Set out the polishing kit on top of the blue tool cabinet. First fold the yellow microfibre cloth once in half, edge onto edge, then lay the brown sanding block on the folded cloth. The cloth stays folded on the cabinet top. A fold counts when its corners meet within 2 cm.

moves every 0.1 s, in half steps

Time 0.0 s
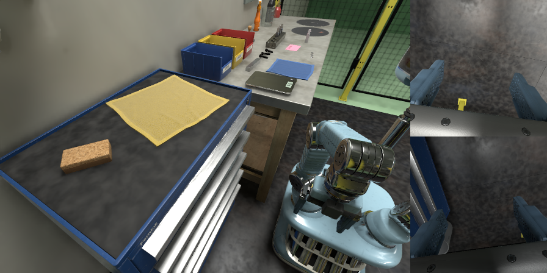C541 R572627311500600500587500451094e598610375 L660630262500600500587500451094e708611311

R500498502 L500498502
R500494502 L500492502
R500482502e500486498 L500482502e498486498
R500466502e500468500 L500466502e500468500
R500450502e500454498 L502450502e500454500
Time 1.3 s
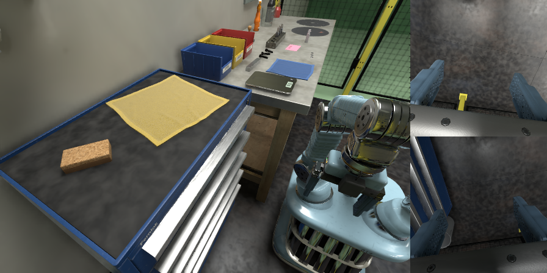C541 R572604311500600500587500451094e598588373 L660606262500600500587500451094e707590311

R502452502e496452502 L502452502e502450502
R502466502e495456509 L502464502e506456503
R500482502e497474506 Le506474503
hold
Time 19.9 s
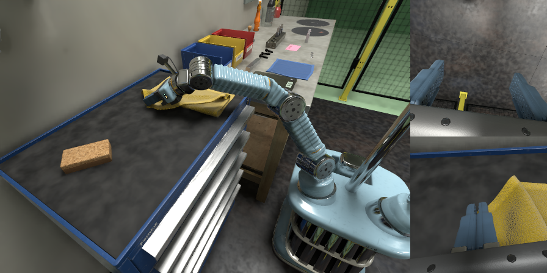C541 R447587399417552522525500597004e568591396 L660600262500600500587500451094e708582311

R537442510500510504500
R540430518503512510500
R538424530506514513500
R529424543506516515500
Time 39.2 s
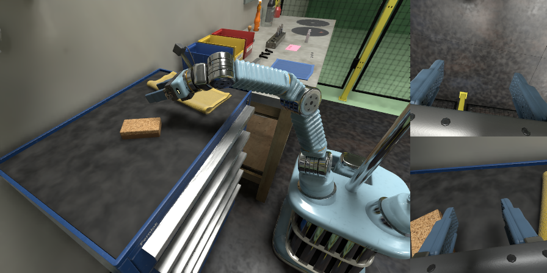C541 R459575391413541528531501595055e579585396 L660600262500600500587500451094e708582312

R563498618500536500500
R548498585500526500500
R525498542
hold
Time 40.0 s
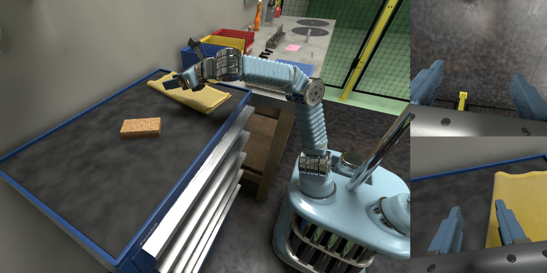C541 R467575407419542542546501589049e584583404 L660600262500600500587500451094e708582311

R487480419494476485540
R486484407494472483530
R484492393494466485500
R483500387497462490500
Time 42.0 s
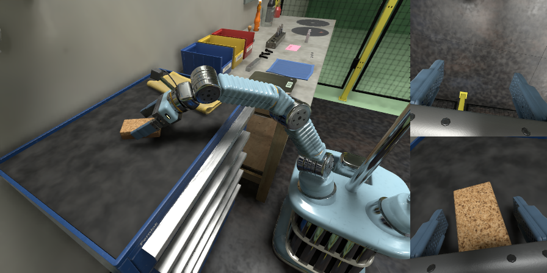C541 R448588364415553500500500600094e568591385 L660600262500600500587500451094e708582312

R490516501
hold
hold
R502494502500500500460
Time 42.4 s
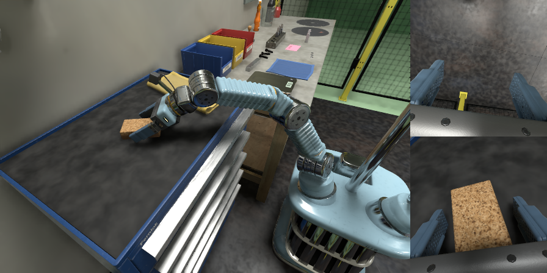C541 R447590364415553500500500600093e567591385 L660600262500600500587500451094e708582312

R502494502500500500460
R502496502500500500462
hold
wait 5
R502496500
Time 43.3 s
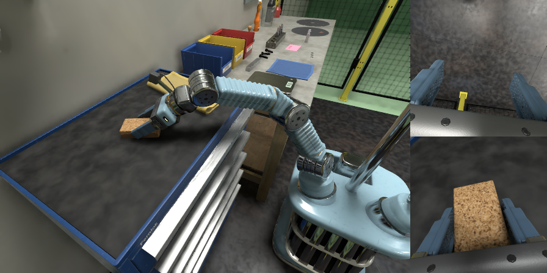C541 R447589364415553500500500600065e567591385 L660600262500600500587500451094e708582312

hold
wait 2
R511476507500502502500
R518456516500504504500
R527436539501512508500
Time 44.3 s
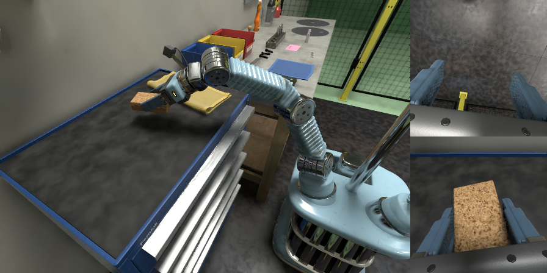C541 R456575382415550517520500598065e571589388 L660600262500600500587500451094e708582312

R558486618499538492500
R560496622499538494500
R561498618500538498500
R561500618500538500500
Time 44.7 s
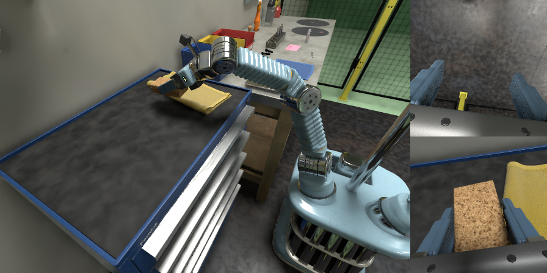C541 R467575405423552537543500590065e579585397 L660600262500600500587500451094e708582311

R559504616500538498500
R554520603500534498500
R546534583500528500500
R533540559500518500500
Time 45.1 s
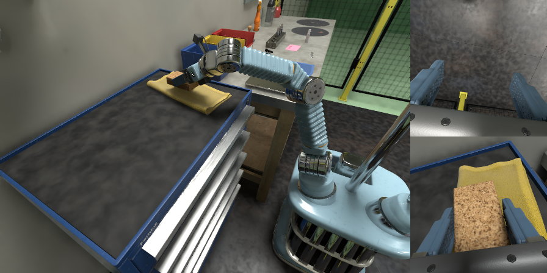C541 R476580423432552552561500579065e586583407 L660600262500600500587500451094e708582311

R522538538500512500500
R512534521
R507528509500504500500
R504516504
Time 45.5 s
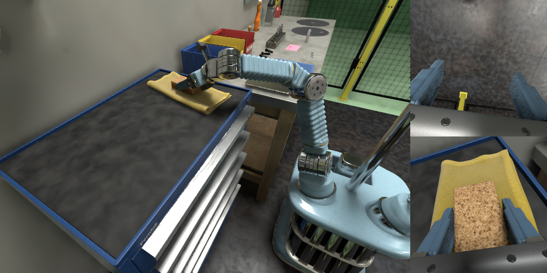C541 R478587427435552555564500577065e590583412 L660600262500600500587500451094e708582311

hold
hold
hold
R502498502500500500523
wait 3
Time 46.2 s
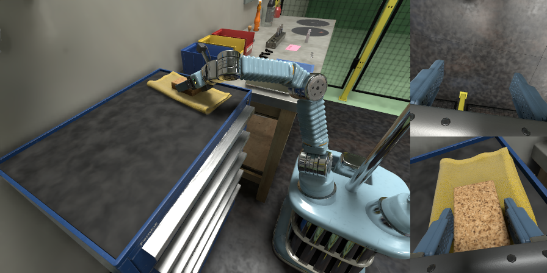C541 R478587427435552555564500577078e590583412 L660600262500600500587500451094e708582311

hold
hold
R506480497498500500506
R513456492
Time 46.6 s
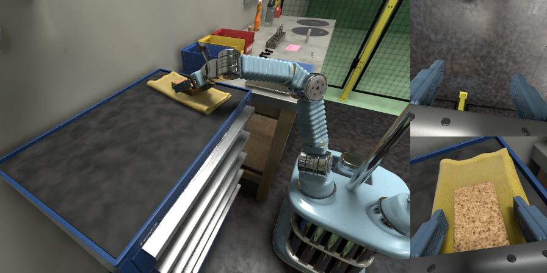C541 R479586427435553555564500576094e590583412 L660600262500600500587500451094e708582311

R522430483
R531414474
R539406471
R541406469
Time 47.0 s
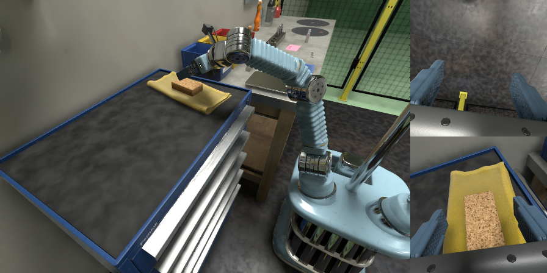C541 R484570422435553554564500577094e587583408 L660600262500600500587500451094e708582311

R537416472
R531428474
R524450483
R513474492
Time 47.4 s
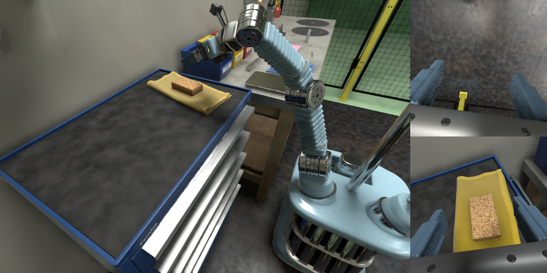C541 R490559417435553554564500577094e583583400 L660600262500600500587500451094e708582312

R506490499
hold
hold
hold
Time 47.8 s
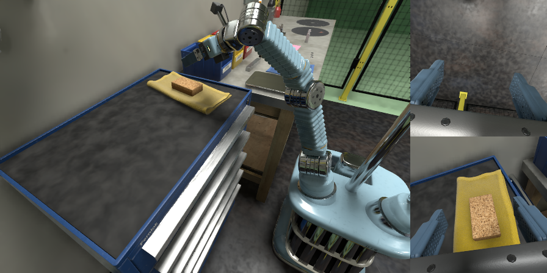C541 R490558417435553554564500577094e583583400 L660600262500600500587500451094e708582312

hold
R502496502
hold
hold
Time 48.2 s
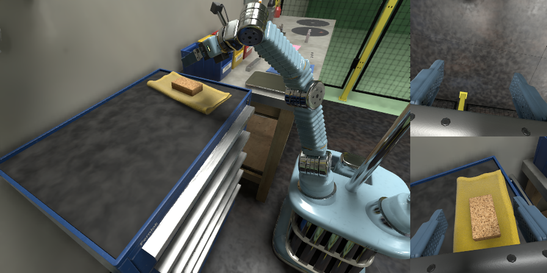C541 R490558417435553554564500577094e583583400 L660600262500600500587500451094e708582311

done
